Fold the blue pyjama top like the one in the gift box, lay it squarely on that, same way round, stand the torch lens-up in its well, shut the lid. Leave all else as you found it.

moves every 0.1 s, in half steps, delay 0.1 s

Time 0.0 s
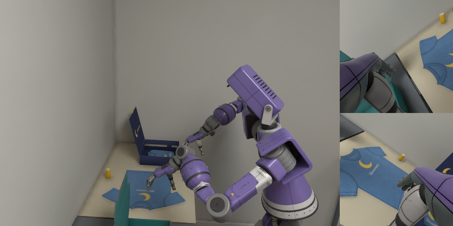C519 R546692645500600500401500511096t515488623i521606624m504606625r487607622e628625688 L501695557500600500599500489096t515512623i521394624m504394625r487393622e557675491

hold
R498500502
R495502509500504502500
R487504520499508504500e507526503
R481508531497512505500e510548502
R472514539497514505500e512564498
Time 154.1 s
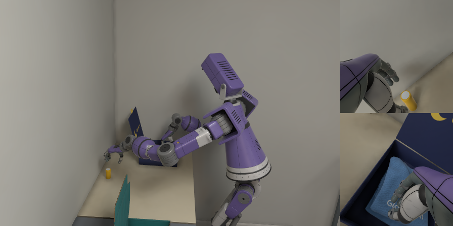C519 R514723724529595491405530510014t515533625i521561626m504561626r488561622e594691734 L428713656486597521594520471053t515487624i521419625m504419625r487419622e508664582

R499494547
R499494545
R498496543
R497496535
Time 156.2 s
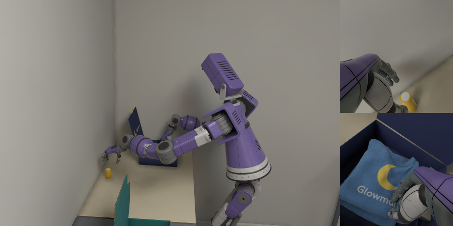C519 R513732741529595491405530510014t515533625i521561626m504561626r488561622e595688737 L425716657490598519596514476051t515486624i521421625m504420625r487419622e506664588

R502508500 L488508504502496498500t500499500i500501500
R504506497 L488508504500494498500
R506506499 L488508504499494496500
R506504499 L491508505499496496500m500501500
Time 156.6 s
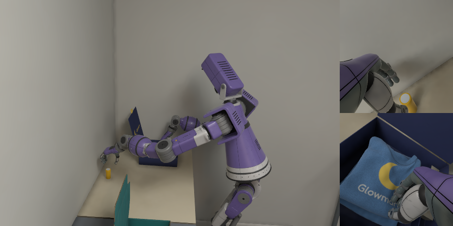C519 R513734741529595491405529510014t515533625i521561626m504561626r488561622e596689737 L422717658492598519597512480049t515485624i521421625m504420625r487420622e505664593

R508504499 L490508503499496496500r500501500
R508504497 L490508503499496496500
R508506497 L490510503499496496500
R508506497i501500500 L490510503m500501500
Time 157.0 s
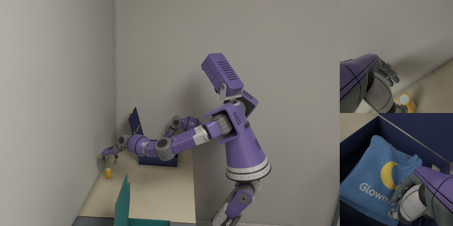C519 R514734740529595491405529510014t515533625i521561626m504561626r488561622e597690737 L420719659495598519598508482049t515485624i521421625m504421625r487421622e504664598

R508506499m500500499 L492510503500496498500r500501500
R506506499 L492508501t500499500i500501500
R504508497 L494508503500498498500t500500501
R504508497 L494508503t500495500i500503500m500502500
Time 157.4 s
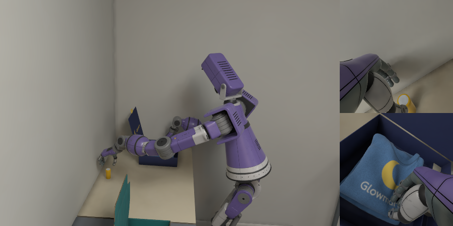C519 R515735740528595491405529510013t515533625i521561626m504561625r488561622e598690737 L419721659496598519598507484048t515485624i521422625m504422625r487422622e504664600

R504510497 L496510501t500499500i500501500m500501500
R504510497m500501501 L498510500
R506512497 L500510500i500499500m500499500
Ri499501500 L498510500
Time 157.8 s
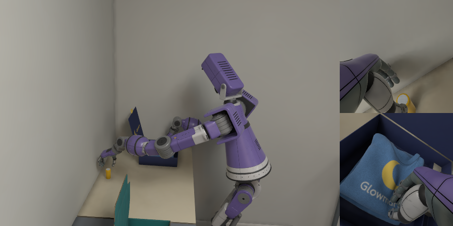C519 R515736740528596491405529510013t515533625i521560625m504560624r488561622e599690736 L418723659496598519599507484045t515483624i521423625m504423625r487422622e504664603

R504508499 L498512500
R504504499r500501500 L498512500
R504498499m500503502 L498512502
R502488500 L498512502
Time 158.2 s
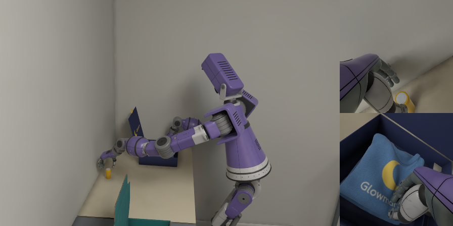C519 R516735740528596491405529510013t515533625i521560625m504560625r488561621e599690736 L418726659496598519599507484046t515483624i521423625m504422625r487422622e504665605

R500480500 L500514500
R498470500 L500514500
R498466500m501500500 L498514500
R498464500m500499499 L498512500
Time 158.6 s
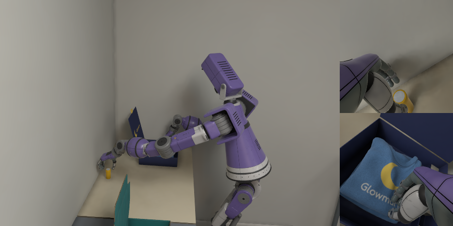C519 R516731740529595491405529510014t515533625i520561625m504562626r488562622e598690737 L418728660496598519599507484046t515483624i521423625m504422625r487422622e505666606

R498468502 L500512500
R501468504 L500512500
R503470504 L500514500
R503470506500500502500 L500512500
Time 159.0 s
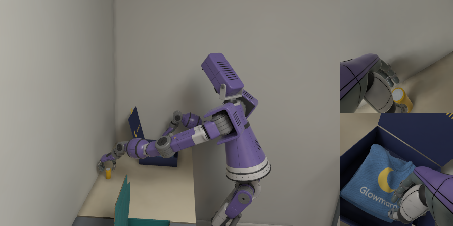C519 R516723740529595491405529510014t515533625i520561625m504561625r488562622e597687739 L418731660496598519599507484046t515483624i521423625m504422625r487422622e505666608

R505470507501500504500e507490517 L500510500
R507468509501500504500 L500508500
R509468509501500504500 L500506500
R510468511501500504500 L498504500
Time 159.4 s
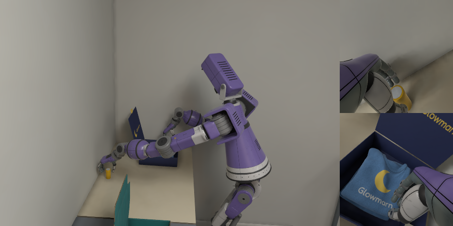C519 R517718742526596492404527510014t515533625i520561625m504561625r488562622e598686742 L418733660496598519599507484046t515483624i521423625m504422625r487422622e505667609

R512472512501500504500
R512472512501500506500 L500502500
R512472512
R510476511501500504500
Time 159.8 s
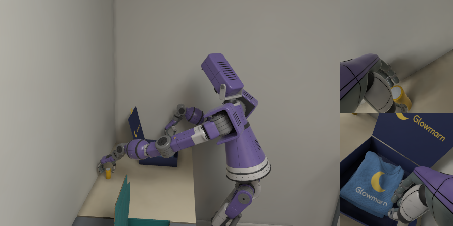C519 R519711744522597493403523510014t515533625i520561625m504561625r488562622e601685744 L418733660496598519599507484046t515483624i521423625m504422625r487422622e505667610

R508478511501500504500
R507484507501500504500
R507486507
R505492503500500502500
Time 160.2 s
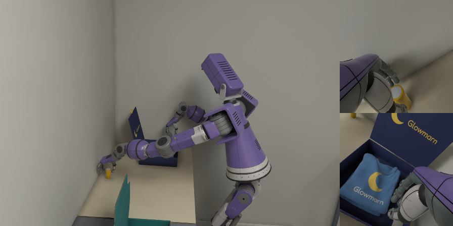C519 R521707746520598493403520510014t515533625i520561625m504561625r488562622e603684746 L418733660496598519599507484046t515483624i521423625m504422625r487422622e505667610

hold
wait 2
Lt500499500i500501500m500501500r500504500
Lt501494500i500503500m500502500
Lt500498500r500502500
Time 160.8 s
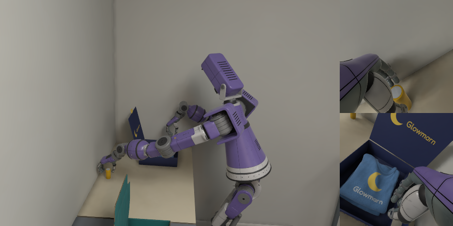C519 R521707746519598493403520510014t515533625i520561625m504561625r488562622e604683746 L418733659496598519599507484046t515483624i521423625m504423625r487423622e505667610

Lt500497500r500501500
Lt500493499i500505499m500503499r500504500
Lt500497500i500504500m500505500
Lt500497500m500502500
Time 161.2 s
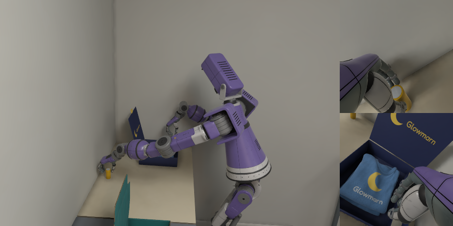C519 R521707746519598493403520510014t515533625i520561625m504561625r488562622e604683746 L418733659496598519599507484033t515476624i521429625m504427625r487428622e505667610

Lt500493499i500505500m500503500
Lt501490498i500506499m500503499r500503500
Lt500499500i500502500m500504500
Lt500499500i500502499m500499500r500505500
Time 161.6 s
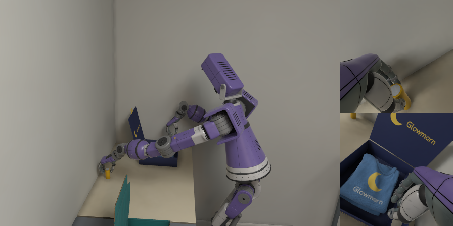C519 R521707746519598493403520510014t515533625i520561625m504561625r488562622e604683746 L418733659496598519599507484027t515473624i521431625m504430625r487431622e505667610

Lt500495499i500505499m501500500
Lt501490497i500506498m500501499
Li500506499
Lt501490498i499507499m500503500r500501500
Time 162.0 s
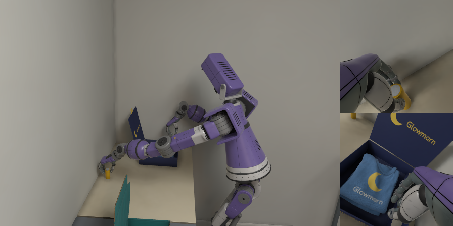C519 R521707746519598493403520510014t515533625i520561625m504561625r488562622e604683746 L418733659496598519599507484026t515472623i521432625m504430625r487434622e505667610

hold
Li499508498
Lt501492498r500501500
Lt501493498i500507498
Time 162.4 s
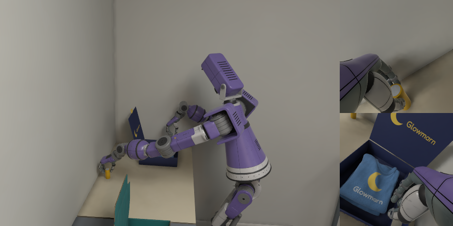C519 R521707746519598493403520510014t515533625i520561625m504561625r488562622e604683746 L418733660496598519599507484026t515472624i521432625m504431625r487435622e505667610

Li500506499
Lt501492498
hold
hold
R504500497500500502500 L500496500
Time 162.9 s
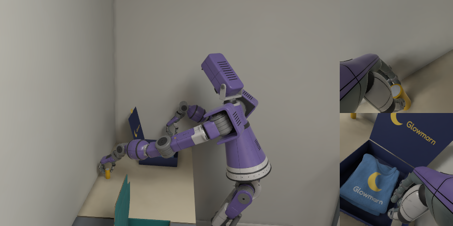C519 R521707746519598493403520510014t515533625i520561625m504561625r488562622e604683746 L418733660496598519599507484026t515473624i521432625m504431625r487436622e505667610

R507502495501500504500 L500492500
R511502494501500506500 L502486500
R513502492501500506500 L502482500
R515504490501500508500 L502480500
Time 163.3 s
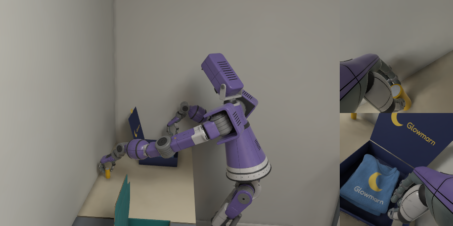C519 R522707746517598494402517510014t515533625i520561625m504561625r488562622e606684746 L418732660496598519599507484026t515472624i521432625m504431625r487436622e505667608

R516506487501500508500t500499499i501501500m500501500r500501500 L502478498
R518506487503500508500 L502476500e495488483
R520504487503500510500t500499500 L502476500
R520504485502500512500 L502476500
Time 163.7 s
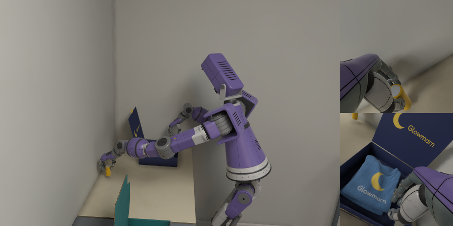C519 R526708743511599496401511511015t515532624i521562625m504562625r488562622e614686745 L418727659496598518599507484026t515472624i521432625m504431625r487436622e504665604

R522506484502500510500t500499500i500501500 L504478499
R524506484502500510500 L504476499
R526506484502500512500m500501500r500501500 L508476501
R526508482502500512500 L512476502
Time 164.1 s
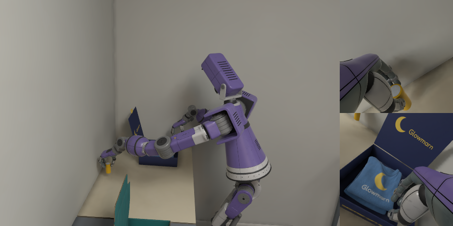C519 R530709740503600497401503511017t515531624i521563625m504562625r488563622e623688743 L419722659496598519599507484026t515472624i521432625m504431625r487436622e504664601

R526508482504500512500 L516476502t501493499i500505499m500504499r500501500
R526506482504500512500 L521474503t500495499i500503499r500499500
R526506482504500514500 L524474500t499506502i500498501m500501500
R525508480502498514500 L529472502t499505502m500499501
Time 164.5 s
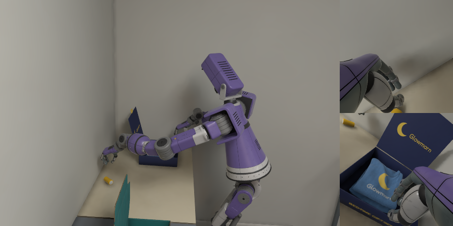C519 R535710736494600500401494511017t515531624i521563625m504563625r488564622e634690740 L423717660496598519599507485012t516464622i521439624m504434624r487436622e504663595

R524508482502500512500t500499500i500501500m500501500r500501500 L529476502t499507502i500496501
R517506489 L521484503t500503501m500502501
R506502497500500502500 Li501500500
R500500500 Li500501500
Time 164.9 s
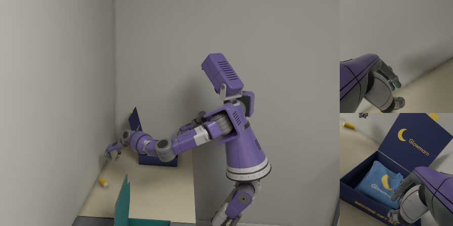C519 R539712733487599501401487511019t515530624i521564625m504564625r487564622e640690737 L428712660496598519599507484021t515471624i521435625m504434626r487435622e505663591

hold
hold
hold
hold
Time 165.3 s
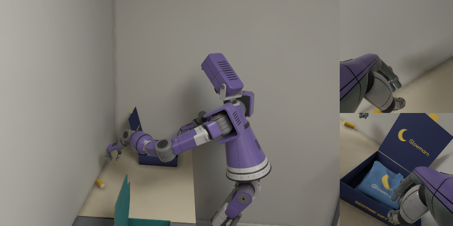C519 R539711733487599501401487510019t515530624i521564625m504564625r487564622e640690737 L427713660496598519599507484021t515471624i521436625m504436626r487435622e505663591

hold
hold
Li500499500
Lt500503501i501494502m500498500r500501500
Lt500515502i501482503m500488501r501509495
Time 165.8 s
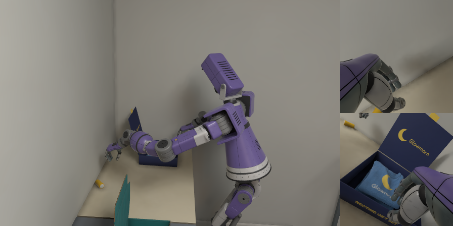C519 R539712733487599501401487510019t515530624i521564625m504564625r487564622e640690737 L427713660496598519599507484021t515471624i521436625m504436626r487435622e505663591

Lt500529501i502473502m501477502r502523477
Lt500533498i502469498m502471501r503525456
Lt501523497i502477496m502472498r502514456
Lt500515497i501487496m501480497
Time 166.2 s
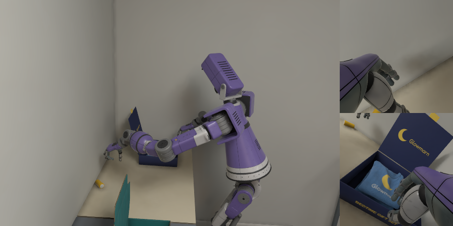C519 R539712733487599501401487510019t515530624i521564625m504564625r487564622e640690737 L427713660496598519599507484082t515502625i523403627m506408628r490462586e505663591

Li500495498r500498488
Lr500498495
Li500500501m500499500
L500500498502498500500t500498500i500503501m500502500
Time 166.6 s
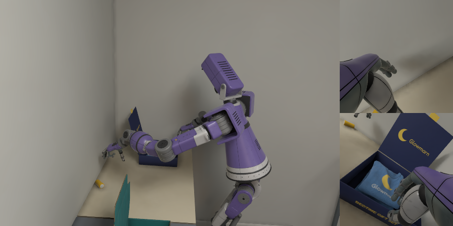C519 R539712733487599501401487510019t515530624i521564625m504564625r487564622e640690737 L427713660496598519599507484096t515512623i523395624m506393625r490460567e505663591

L501500494504496499500t500493502i500505502m500504501r500500498
L500502488506492499500t500496501i500503501m500505500r500500499
L498502484506490501500t500498501
L498502484508488501500t500497500i500503500m500504500r500500501
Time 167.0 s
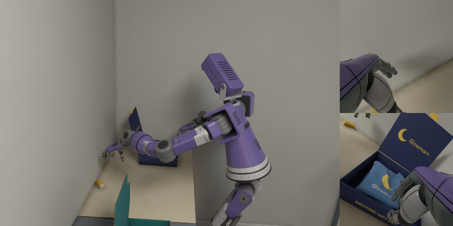C519 R539712733487599501401487510019t515530624i521564625m504564625r487564622e640690737 L427713658496598521599507489094t515508624i523399626m506398625r490460565e505664589

L500502484510488498500t500495501i500501500m500501500
L499504482510486498500t500491502i500503501m500503501r500500498
L499504478510484500500t500498500i500503500m500504500r499500500
L501506478512484500500t500499499m500505500r500500501
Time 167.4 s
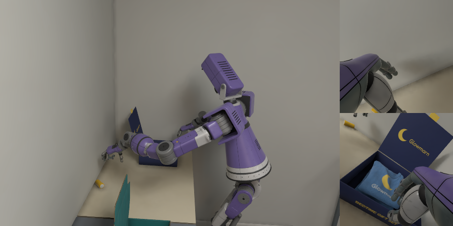C519 R539712733487599501401487510019t515530624i521564625m504564625r487564622e640690737 L427713655493596527600507498085t515501626i523401626m506401626r490460565e507665586

L499504478512484500500m500504500
L498506476512484500500t500499499i500502499m500505500
L498504476512482500500t500496500i500503500m500504500
L498506474514482500500t500495500i500504500m500505500
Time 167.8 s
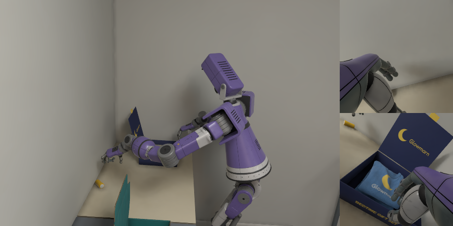C519 R539712733487599501401487510019t515530624i521564625m504564625r487564622e640690737 L427714651490594534599507509081t515501624i523405626m506406626r490460566e509667583

L498506476514482502500t500495500i500505500m500504500
L498508474514482502500t500495500m500505500
L500508474514482500500t500495500i500504500
L498508474514482500500t500495500i500505500m500505500
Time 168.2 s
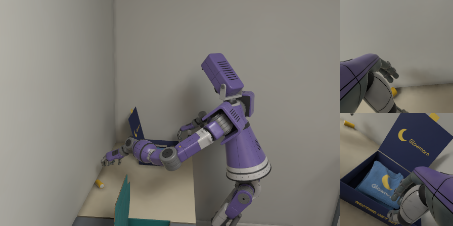C519 R539712733487599501401487510019t515530624i521564625m504564625r487564622e640690737 L426715646484589542597506524068t515494624i523411625m506413626r490460566e512670578

L498508476512482500500t500496500
L499510478512482500500t500496500i500504500m500505500
L499508478512484502500t500496500i501505500
L499510478512484502500t500496500m500505500
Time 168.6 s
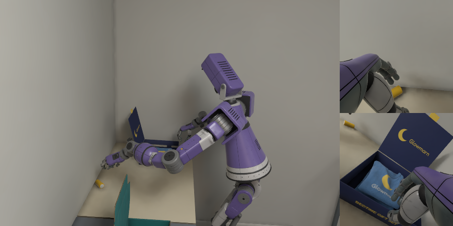C519 R539712733487599501401487510019t515530624i521564625m504564625r487564622e640690737 L425717641478585548593503537057t515489624i523416625m506418626r490460566e515672575

L499508480510484500500t500496500i500505500e508504489
L499510482508486501500t500496500i500505500m500505500
L499510482508488501500t500496500i500505500
L499512482509488503500t500499500i500501500
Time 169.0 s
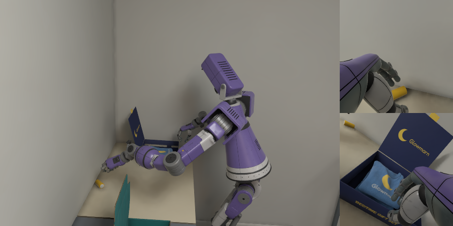C519 R539712733487599501401487510019t515530624i521564625m504564625r487564622e640690737 L425718637472581552589501547047t515484624i524422625m506423626r490460566e517673573

L496512484509488503500t500494499i499503499m500504499r500500498
L492516487507490503500t500499500i500501500m500501500r500500499
L486520488507490503500t500495499i500504499m500502499
L484524488507490503500t500501500i500500501m500498500r500500501
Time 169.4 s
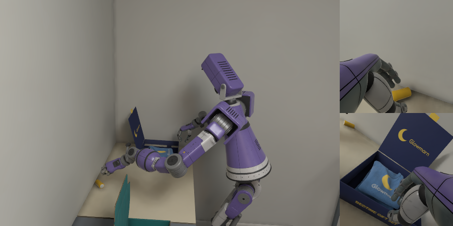C519 R539712733487599501401487510019t515530624i521564625m504564625r487564622e640690737 L423721634467578554585500553040t515481624i524425625m506426625r490460565e518676574

L480526489507488505500i500499500
L478526489505488505500t500502501
L476528491505490505500
L476524491505492505500
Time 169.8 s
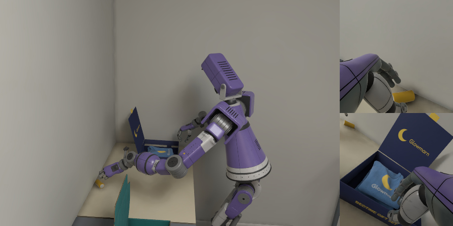C519 R539712733487599501401487510019t515530624i521564625m504564625r487564622e640690737 L419727631460574554580499560042t515482624i524425625m506425625r490460566e519679578

L478524491505492503500
L481520493503492504500
L483516495503494504500
L490512498
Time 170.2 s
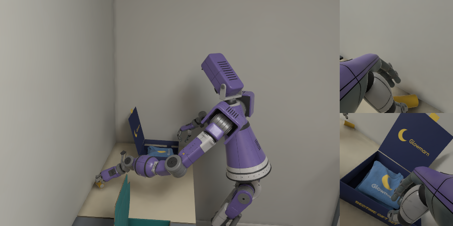C519 R539712733487599501401487510019t515530624i521564625m504564625r487564622e640690737 L415731630456572554577499563042t515482625i524425625m506425625r490460566e518681582

L496506499
L498502500500498500500
L500498500
hold
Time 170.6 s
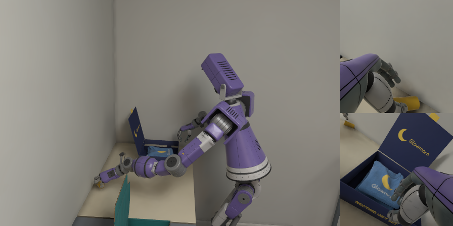C519 R539712733487599501401487510019t515530624i521564625m504564625r487564622e640690737 L413732630455571554576500565042t515482625i524425625m506425625r490460566e518681585

hold
L498504502500502500500
L497508505
L495510509500504500500
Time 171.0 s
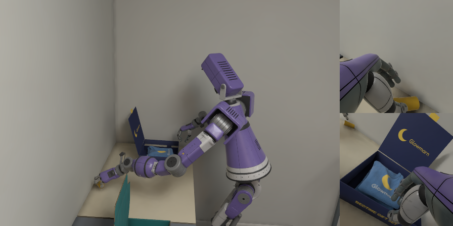C519 R539712733487599501401487510019t515530624i521564625m504564625r487564622e640690737 L413732630455571554576500565042t515482625i524425625m506425625r490460566e518681585

L493512509500504500500
L493512509500504500500
L495514509500504500500
L495514507
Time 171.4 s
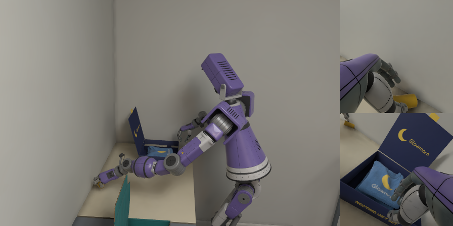C519 R539712733487599501401487510019t515530624i521564625m504564625r487564622e640690737 L412735632456571555578500562042t515482625i524425625m506425625r490460566e517681588

L497516507
L497518507
L497518505
L495518505
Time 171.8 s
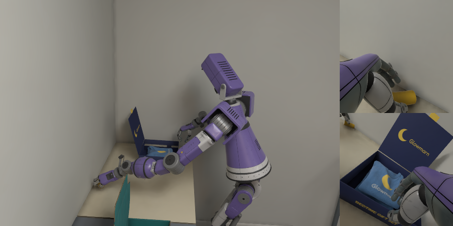C519 R539712733487599501401487510019t515530624i521564625m504564625r487564622e640690737 L411738633457571556579500561042t515482625i524425625m506425625r490460566e516682592

L496518503
L496516503
L498514502
L498510502
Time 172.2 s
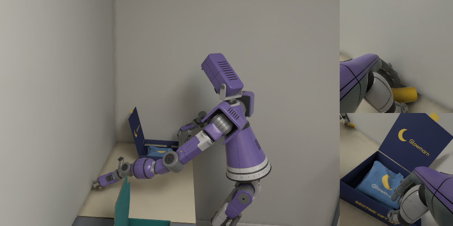C519 R539712733487599501401487510019t515530624i521564625m504564625r487564622e640690737 L410742634457571556579500561042t515482625i524425625m506425625r490460566e516682597

L498506502
hold
hold
hold
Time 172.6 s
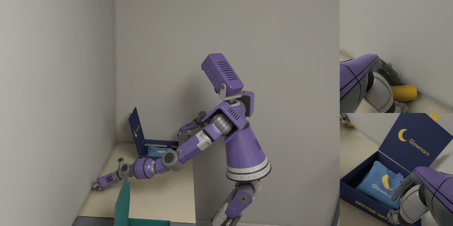C519 R539712733487599501401487510019t515530624i521564625m504564625r487564622e640690737 L410743634457571556579500561042t515482625i524425625m506425625r490460566e515681598

Lt500494500i500504500m500505500
hold
Lt500494500i500504500m500505500
Lt500495500i500504500m500505500
Lt500495500i500504500m500504500
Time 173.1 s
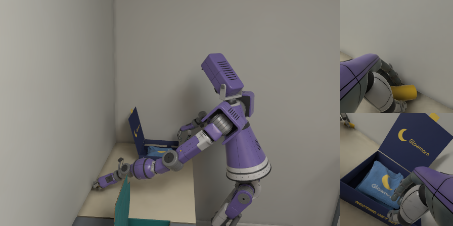C519 R539712733487599501401487510019t515530624i521564625m504564625r487564622e640690737 L410743634457571556579500561032t515476625i524428625m506430625r490460566e515681598

Lt500498500i500504500m501500500
Lt500500499i500504501
Lt500495499i499500500m500502499
Lt501490498i499502499m500505499r500500498
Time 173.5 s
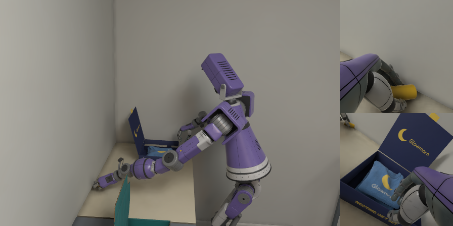C519 R539712733487599501401487510019t515530624i521564625m504564625r487564622e640690737 L410743634457571556579500561029t515475625i524432626m507431625r490460566e515681598

Lt501489498r500500497
Li500504499m500505499
Lr500500497
Lt500492498r500500497
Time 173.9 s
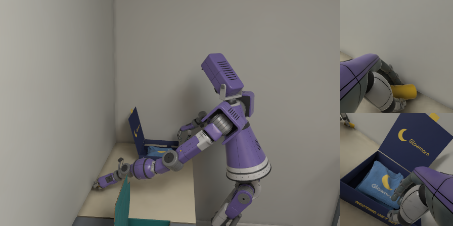C519 R539712733487599501401487510019t515530624i521564625m504564625r487564622e640690737 L410743634457571556579500562026t515472624i524431625m507431626r490460563e515681598

Lr500500497
hold
Lr500499497
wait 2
L502498500r500499498
